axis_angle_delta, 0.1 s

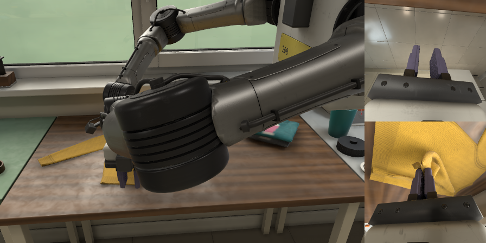R 514 -184 91, -1 -14 -99, 58 -81 11, 4. L 477 71 143, 0 0 -100, -99 11 0, 24. Base. Camera 398 636 584, -7 -89 -46, -100 8 -1

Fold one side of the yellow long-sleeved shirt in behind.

right position: -1.7 1.0 -0.9; rotation: -0.35 -0.11 -0.93 8.3; gripper: 0.0
left position: 0.0 0.0 0.0
